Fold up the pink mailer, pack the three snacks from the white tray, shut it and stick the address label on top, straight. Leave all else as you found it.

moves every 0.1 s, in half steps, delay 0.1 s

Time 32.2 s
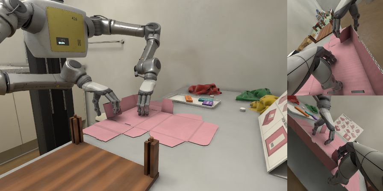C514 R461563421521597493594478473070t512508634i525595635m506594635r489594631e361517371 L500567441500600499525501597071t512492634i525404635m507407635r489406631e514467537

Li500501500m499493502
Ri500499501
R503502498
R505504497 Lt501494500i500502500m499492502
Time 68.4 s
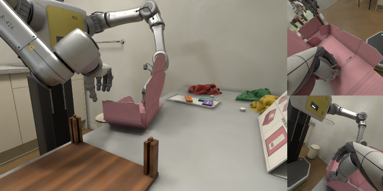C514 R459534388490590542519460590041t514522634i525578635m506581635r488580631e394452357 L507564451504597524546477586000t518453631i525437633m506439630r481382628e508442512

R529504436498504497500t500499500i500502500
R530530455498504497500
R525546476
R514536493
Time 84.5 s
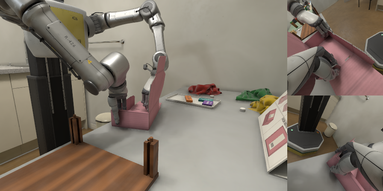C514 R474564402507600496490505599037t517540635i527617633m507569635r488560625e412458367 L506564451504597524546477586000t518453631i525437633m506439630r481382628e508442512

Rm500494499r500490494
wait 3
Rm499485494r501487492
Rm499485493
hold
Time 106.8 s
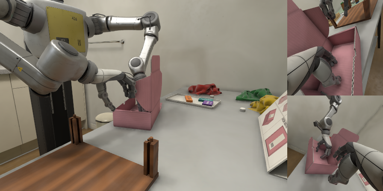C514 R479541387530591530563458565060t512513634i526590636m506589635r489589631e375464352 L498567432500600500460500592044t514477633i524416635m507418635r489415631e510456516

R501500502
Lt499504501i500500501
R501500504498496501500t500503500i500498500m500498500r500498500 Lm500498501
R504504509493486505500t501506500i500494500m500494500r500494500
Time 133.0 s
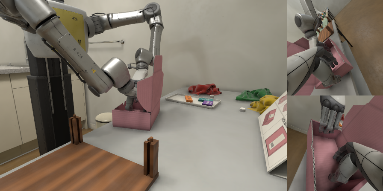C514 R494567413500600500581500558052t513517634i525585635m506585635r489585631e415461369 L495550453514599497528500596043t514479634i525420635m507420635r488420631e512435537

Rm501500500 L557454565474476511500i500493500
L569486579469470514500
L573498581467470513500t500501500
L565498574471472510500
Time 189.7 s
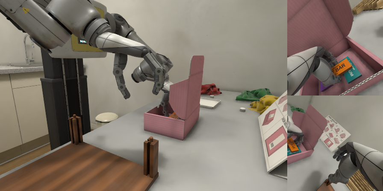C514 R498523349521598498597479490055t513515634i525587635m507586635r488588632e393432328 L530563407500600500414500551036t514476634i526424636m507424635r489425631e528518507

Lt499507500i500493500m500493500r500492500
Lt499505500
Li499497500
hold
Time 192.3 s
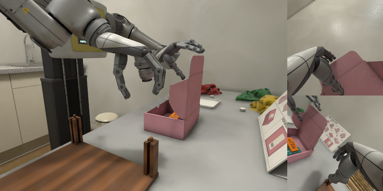C514 R498523349521598498597479490055t513515634i525587635m507586635r488588632e393432328 L545511403568551447460586531099t509506634i525392636m506391635r488391632e540503516

L511500495
L501498502
L499498503
L496502505
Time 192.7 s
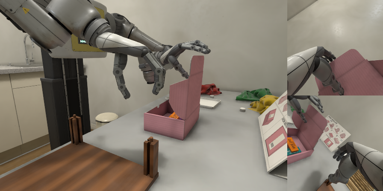C514 R498523349521598498597479490055t513515634i525587635m507586635r488588632e393432328 L547511402568550447461587531099t509506634i525392636m506391635r488391632e540503516

L485516510
L474530518
L461528524
L456520528e490520510
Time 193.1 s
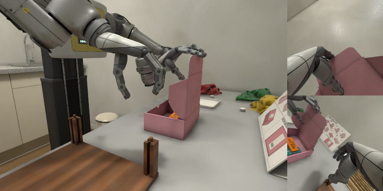C514 R498523349521598498597479490055t513515634i525587635m507586635r488588632e393432328 L542515405568550447461587531101t509506634i525386634m506391635r488391632e537507518

L454520529e490518507
L456524528i500509502e487524509
L456528528501500502500i500512503e482528510
L457534526i500514504e482528510
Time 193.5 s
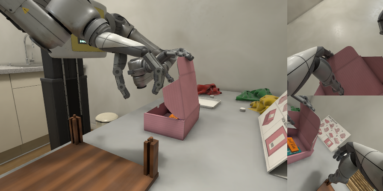C514 R498523350521598498597479490055t513515634i525587635m507586635r488588632e393433328 L532518410568549446461587530103t509506634i525382632m506391635r488389631e535511519

L461538524502500503500i500516505r501502500e482526510
L464542525506500506500i499518505e482526510
L467546522510500510500i499521506
L472548519513500515500i499524506r500504501
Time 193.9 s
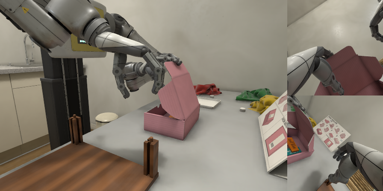C514 R498523350521598498597479490055t513515634i525587635m507586635r488588632e393433328 L523525416567551446460586531101t509506634i525387634m506391635r489391631e531517521

L482540512516500520500i499519504r500501500
L490532510521500524500
L507530500524500528500r500499500e506492498
L522526490524500528500i500512502
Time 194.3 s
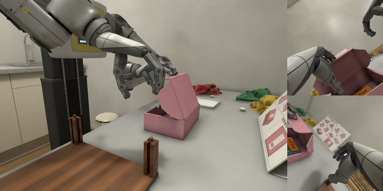C514 R498523350521598498597479490055t513515634i525587635m507586635r488588632e393433328 L521532417558567453448575541098t509506634i525396636m506389635r489391631e529519522

L520518491515500519500
Li500503500m500506501
L498492504496500493500i500499500m500505501
L493478507487500485500i500496500m500505501
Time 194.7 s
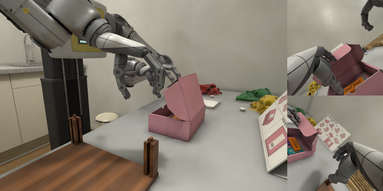C514 R498524349520598498597479490055t513515634i525587635m507586635r488588632e393433328 L523534416554572456444570545094t509506634i525401637m506391635r489391631e530518522

L498466504484500480500i500496499m500502500
L508458497483500478500i500496499m501500500e509488492
L519452489483500478500i500495499e515478487
L523452487484500480500i500495499e515478487
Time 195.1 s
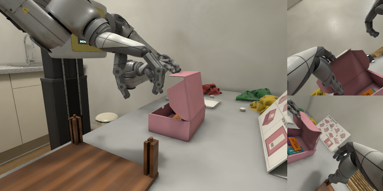C514 R498523349521598498597479490055t513515634i525587635m507586635r488588632e393433328 L525525415564557449456582535096t509506634i525395636m507392635r489391631e532516521

L514468493488500486500i500496499m499500500
L504486499
L499496503
hold
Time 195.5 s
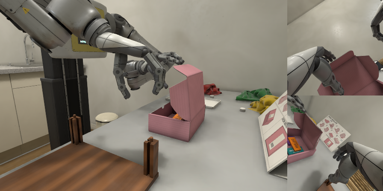C514 R498523349521598498597479490055t513515634i525587635m507586635r488588632e393432328 L527521413568550446461587531098t509506634i525392635m506392635r489391631e533514520

hold
hold
R530500526503488491500t500499500i500501500m500501500r500501500 L521470541503506505500t500499500i500503500m500503500r500503500
R563504549508474483500 L542442580510514510500t501495500i500507500m500507500r500507500e546418607
R578506561508468480500 L561442601515522514500t501492500i500509500m500509500r500509500e552376651
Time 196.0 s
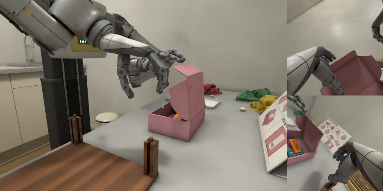C514 R505524354526596502596474498057t513514634i525587635m507587635r488588632e396438326 L531515421563554445459584536092t510504634i525396636m506395635r489394631e537507531

R579506560510468479500 L570462600518530517500t501491500i500510500m500510500r500510500e532350669
R576506559511468478500 L576494591525538519500t501492500i500510500m500510500r500510500e506338672
R569506552510472479500 L580522576529544521500t501492500i500510500m500510500r500511500e482348648
R543502531506482484500 L582540550530546523500t501492500i500504500m500505500r500505500e478382599
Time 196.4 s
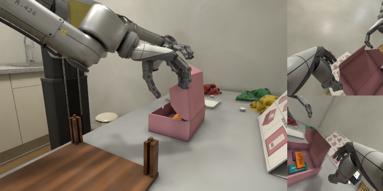C514 R521525366537591515590460517057t513514634i525587635m507587635r488588632e404459325 L545514439540571442462571560068t511493634i525409636m506408635r489408631e540475565

R516500513 L582546522532544526500t500501500m500501500r500504500e491428537
L579546478535540530500t500498500i500503500m500502500e522458468
L571540444534536528500t500501500i500501500e543472420
R499500498 L545522452521522517500t500498500i500502500e533486431
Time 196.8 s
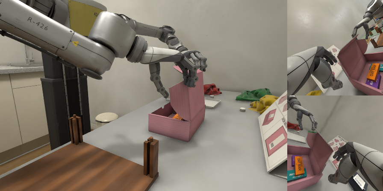C514 R523525368540590517588457519057t513514634i525587635m507587635r488588632e404464326 L560524437508588454472547584062t512490635i525412636m506412636r489412631e542464563

L515506480507508507500t501497500e515492468
Le505496489
hold
Lt500497500i500502500m500501500
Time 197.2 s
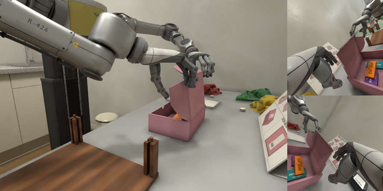C514 R523525368540590518588457519057t513514634i525587635m507587635r488588632e404464326 L562525435504590456473543586059t512487634i525413636m506412636r489412631e544462559

Lt500492499i500505499m500503499
Lt500500499i500500499m501500500
Lt500502500i500497500
L497498499m500498500
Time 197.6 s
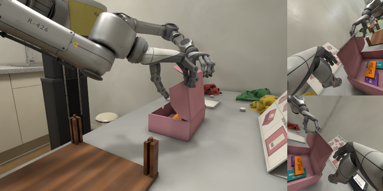C514 R524525368540590518588457519057t513514634i525587635m507587635r488588632e404464326 L563526434504590456473543586056t513485634i525414635m507413635r489412631e544462559

R497498499 Lt500501500
R497498499 L497498499
L497498499
hold
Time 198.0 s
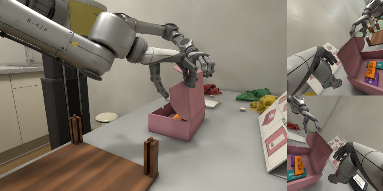C514 R523525368540590518588457519057t513514634i525587635m507587635r488588632e404464326 L562526434504590456473543586058t513486634i525412635m506412635r489412631e544462559

hold
R524498518500502500500 L495498472502502499500
R544498533499504498500 L493498444501504497500
R542500541 L490500439
R525502544 L481502450499502498500
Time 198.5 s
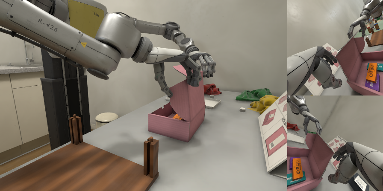C514 R529526372541590517588456518057t513514634i525587635m507587635r488588632e412464327 L562526427504590456475543587058t513486634i525412635m506412635r489412631e548461550

R510498547 L466498465
R501500548499502498500 L458500478
R488510547494500492500 L454508490494500492500
R476520540489500483500e495546503 L454520500490500485500e499528496
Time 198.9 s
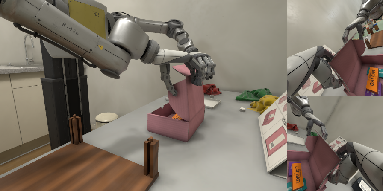C514 R532526381542589516588456517059t512513634i525587635m507587635r488588632e417464328 L555526419505590456476544587059t512487634i525412635m506412635r489412631e549460544

R468532534484500477500t500502500 L453530513487500477500t500498500
R463538530484500472500 L456536520484500472500
R462544526484500472500 L461544524483500471500i500501500
R464546522483500471500t500502500 L462548523481502472500t500498500
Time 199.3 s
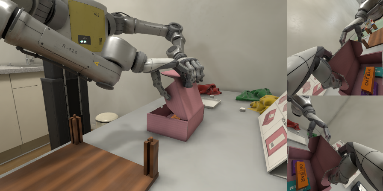C514 R526533387556582506579444523059t512513634i525588635m507587635r488588632e410480329 L547533422520582447485556581059t512487634i525411635m506412635r489412631e547471547

R469550519483500471500t500502500e459598525 L467552520481502472500t500498500e478582515
R474550515484500472500e467586527 L472552516482500474500e481572503
R483534511490500482500t500502500 L482536510490500482500t500498500i500502500e487546499
R493516504t500502500 Lt500498500
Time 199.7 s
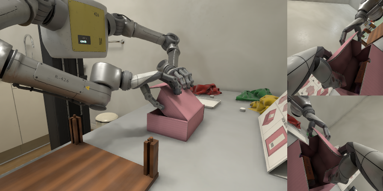C514 R520542391571570497567433530058t513514634i525588635m507587635r488588632e403496333 L542542425535570437497568573059t513487634i525411635m506412635r489412631e543485550

Li501503500
Rt500502500 L498500501500500500500t500497500
R499496498501500502500 L501496502501500502500t500500501i501501500m500498500r500497500
R498478479507500510500 L518478509507500510500
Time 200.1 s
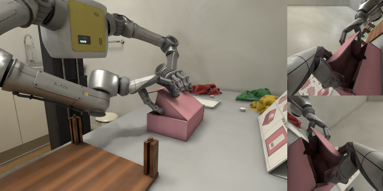C514 R520543391572569497567432531058t513514634i525588635m507587635r488588632e403496333 L541543425535569437498568573059t513486634i525411635m506412635r489412631e543485550

R497458461513500520500t500502500 L537460519512500521500t500501500i500500501
R501448448515500526500t500502500 L547450523515500526500
R502448446516500528500t500499500 L550448524516500528500t500501499i499501500
R503454440515500526500e495420479 L554454526515500526500e500440524
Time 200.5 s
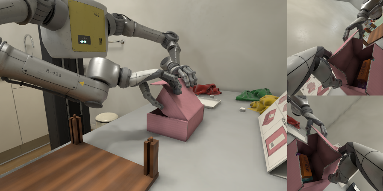C514 R520535382561579503576440525056t513515634i525588635m507587635r488588632e401481328 L549536429524579443489560579061t512487634i525410636m506410635r489409631e544472555

R502460431516500523500e492430484 L561460529517500525500t500501500i500500499e491468530
R498466426515500522500e489446491 L566466533516500523500
R499470431512500521500e488460493 L560470532512500521500i500499500
R498480458507500514500e498476497 L539482522508500512500
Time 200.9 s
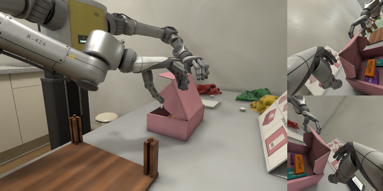C514 R520528368547588513585452519057t513514634i525588635m507587635r488588632e399468326 L561528435509588453479548585062t512488634i525411635m506410635r489409631e542470563

R499492484e502492499 L514492510
Re503502501
R498500501
hold
